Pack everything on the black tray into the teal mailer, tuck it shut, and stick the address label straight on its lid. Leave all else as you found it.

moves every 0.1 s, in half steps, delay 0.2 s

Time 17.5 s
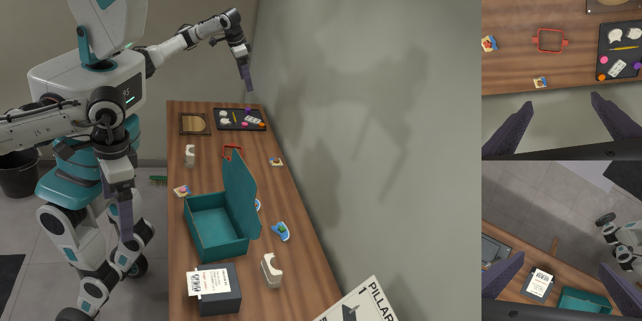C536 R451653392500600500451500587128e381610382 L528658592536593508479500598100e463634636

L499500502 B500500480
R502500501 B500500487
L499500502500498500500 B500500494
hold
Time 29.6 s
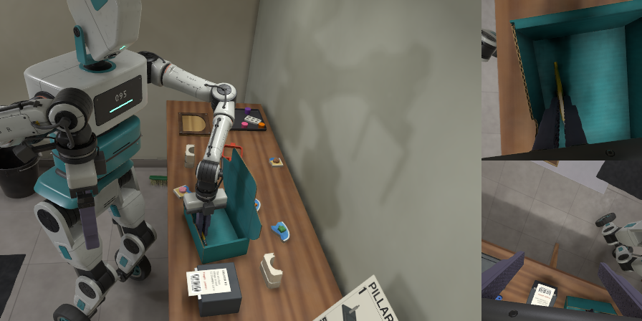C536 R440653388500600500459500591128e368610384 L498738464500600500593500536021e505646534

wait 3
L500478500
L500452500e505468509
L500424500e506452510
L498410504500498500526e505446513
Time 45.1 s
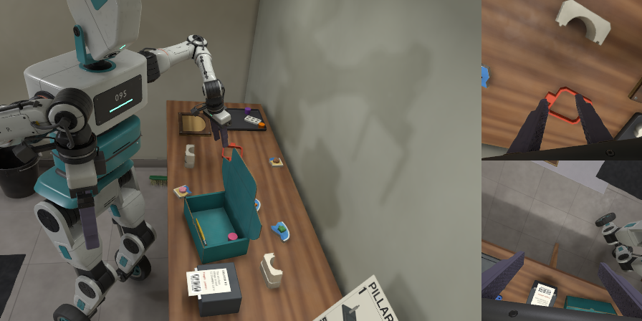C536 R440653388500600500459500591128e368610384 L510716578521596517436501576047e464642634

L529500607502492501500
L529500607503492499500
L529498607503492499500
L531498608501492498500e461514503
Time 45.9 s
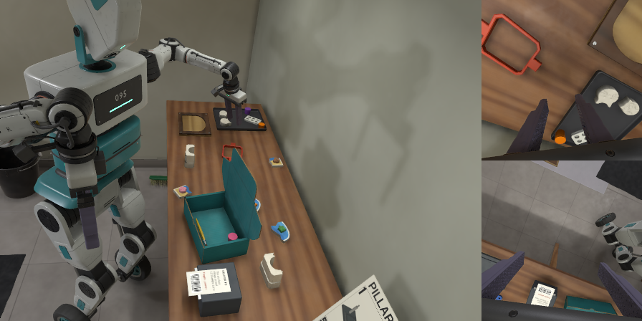C536 R440653388500600500459500591128e368610384 L523716625519596519426500568047e440651640

L531498606501492498500e512498499
L531500606501492498500e521494499
L531500606503492499500e528492498
L531498606503492499500e537492496
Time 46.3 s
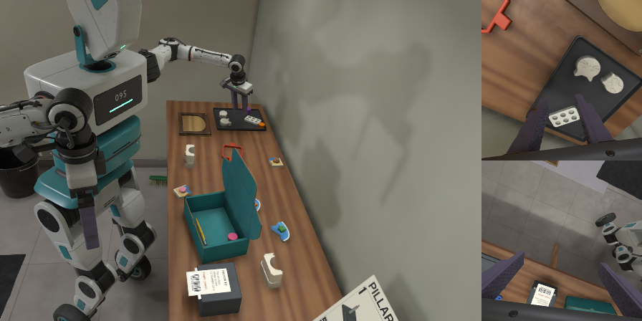C536 R440653388500600500459500591128e368610384 L529716648517596520422501563047e443650639

L531498606503492499500e547488494
L531502603503492499500e553486490
L529506593503492499500
L522512566501494498500
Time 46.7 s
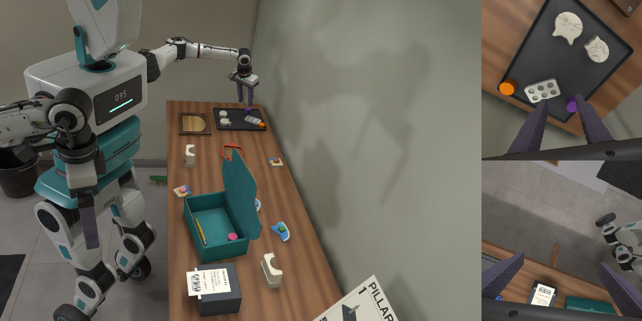C536 R439653388500600500459500591128e368610384 L535717671516596522419500558047e452648638

L514520540
L509514518
L505504504
hold
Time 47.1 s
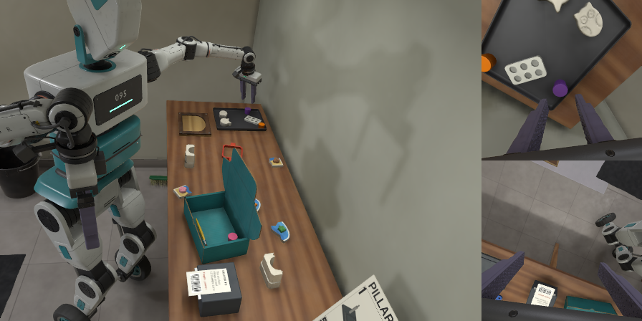C536 R440653388500600500459500591128e368609384 L538720682515596522417500556047e460645636

hold
L502514501
L503530504
L504534502
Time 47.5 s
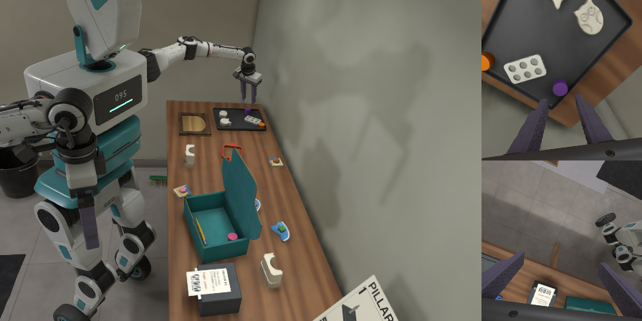C536 R439653388500600500459500591128e368609384 L539721682516596523417500556047e461645635

L504532500
L502532501
L500530500
L500528500
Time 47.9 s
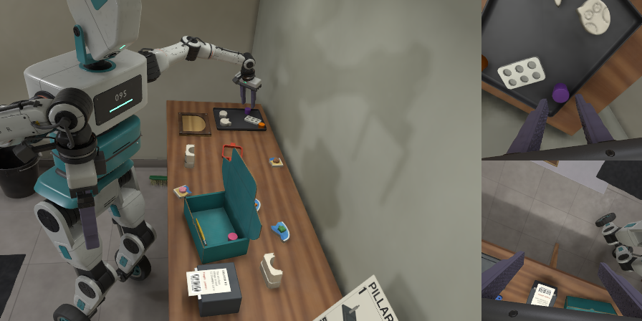C536 R439653388500600500459500591128e368609384 L539728682516596523417500556047e464644634

L501526498500500500500
L500516500
hold
hold
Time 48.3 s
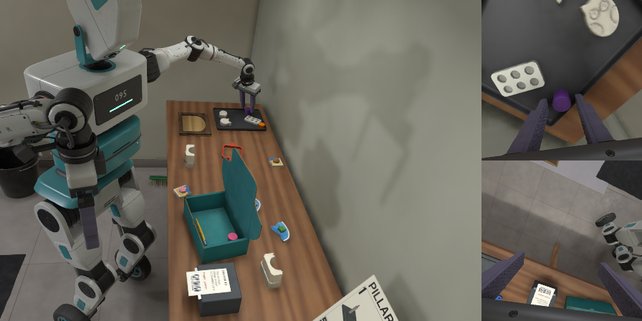C536 R440653388500600500459500591128e368609384 L539734682515596523417500556047e467643633

L500498500500500500496
hold
hold
hold
hold
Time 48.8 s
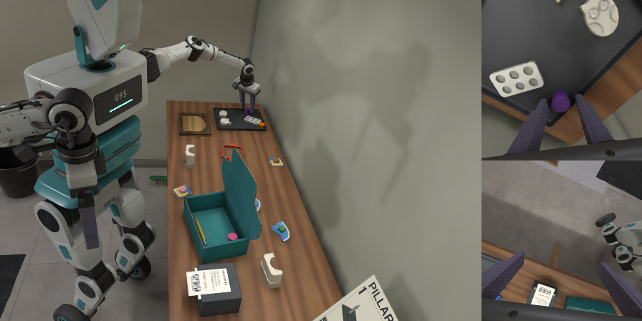C536 R440653388500600500459500591128e368609384 L539733682515596523417500556047e467643633

L501500498500500500496
hold
L500500500500500500496
hold
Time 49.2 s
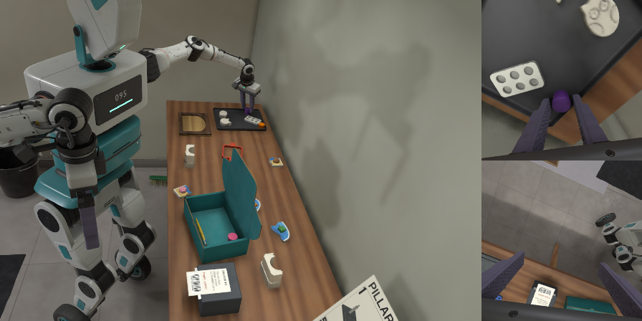C536 R440653388500600500459500591128e368609384 L539733682515596523417500556039e467643633

L500500500500500500496
L500500500
L500500500500500500496
hold
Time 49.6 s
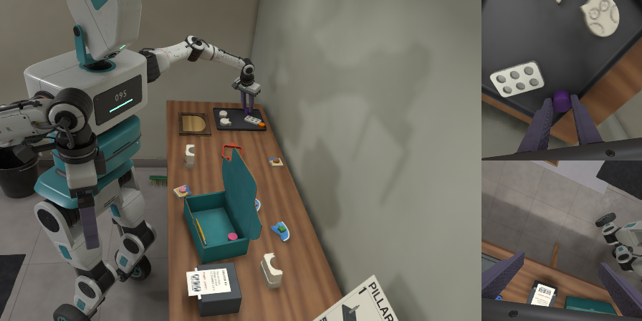C536 R440653388500600500459500591128e368609384 L539733682515596523417500556031e467643633

L500500500500500500496
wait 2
L500478500
L501454498
L499428493
L494412484
L487424454500504500500
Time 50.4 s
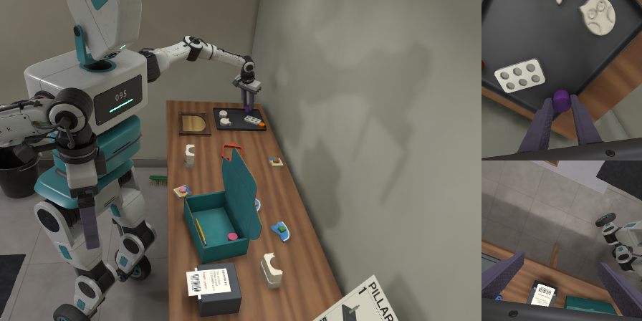C536 R440653388500600500459500591128e368609384 L539727682515596523417500556030e462644635

L481448424500508500500
L477474405502508501500
L476494393499510502500
L473504390496510503500
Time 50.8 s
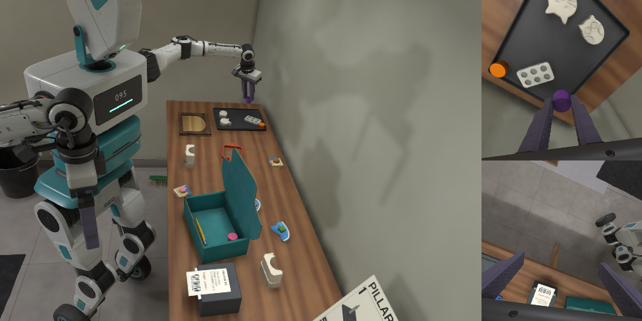C536 R439653388500600500459500591128e368609384 L537713673517596523419500558030e453646638

L473504390496510503500
L474504388497510501500
L472504387497510501500e484508501
L471504389496510503500
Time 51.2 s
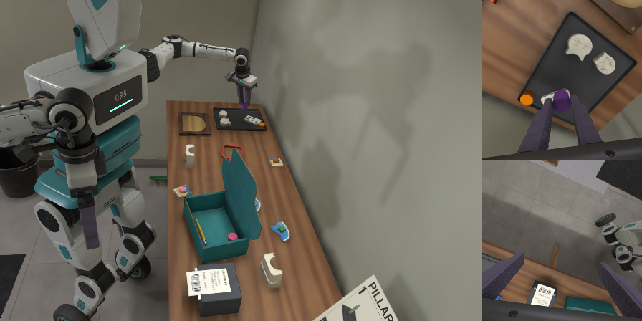C536 R440653388500600500459500591128e368609384 L532712650518596522423500564030e444647640

L474504388496510503500
L474504388499510502500
L471504389499510502500e521498497
L473504390497510501500e526498497
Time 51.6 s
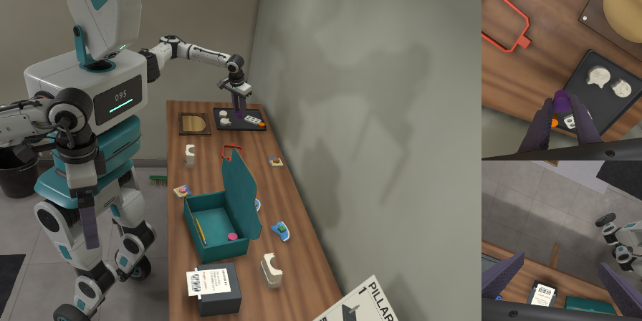C536 R440653388500600500459500591128e368609384 L525712624520596520428500570030e443647640

L473502390497510501500e538492494
L473502390498510504500e553490490
L472502391498510504500
L474502392499510502500
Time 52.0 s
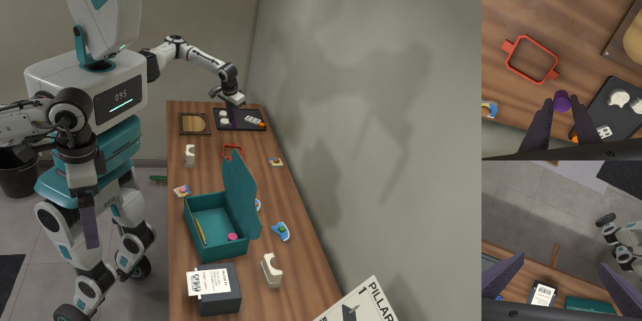C536 R439653388500600500459500591128e368609384 L519712600521596519433500575030e452646638

L474502392499510502500
L476500393497510501500
L476500393497510501500
L474500392498510499500
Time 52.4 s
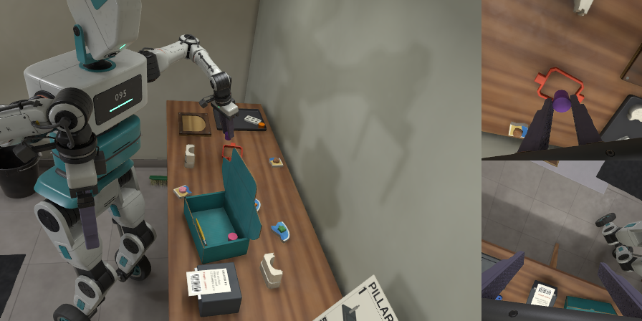C536 R439653388500600500459500591128e368609384 L514712579522596518438499579030e465642634

L474500392498510499500
L475500395499510502500e593472407
L476500393499510502500e587472397
L476500393498510499500e575480389
